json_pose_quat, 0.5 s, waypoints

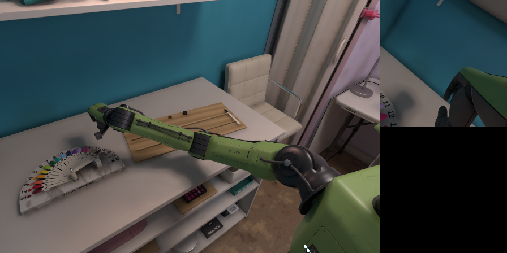R 564 -671 103, 22 -43 -87, 44 -76 48, 6, tips 17 31 107, 18 62 108, 6 43 74, -10 40 66. Base. Camera 443 68 659, -26 -72 -64, -95 30 4
{"arm": {"position": [0.564, -0.671, 0.103], "rotation": [0.245, 0.935, 0.249, 0.053], "gripper": 0.006, "thumb": [0.017, 0.031, 0.107], "index": [0.018, 0.062, 0.108], "middle": [0.006, 0.043, 0.074], "ring": [-0.010, 0.040, 0.066]}, "base": [0.000, 0.000, 0.000]}

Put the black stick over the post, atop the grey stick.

{"arm": {"position": [0.540, -0.709, 0.081], "rotation": [0.349, 0.860, 0.356, 0.104]}}
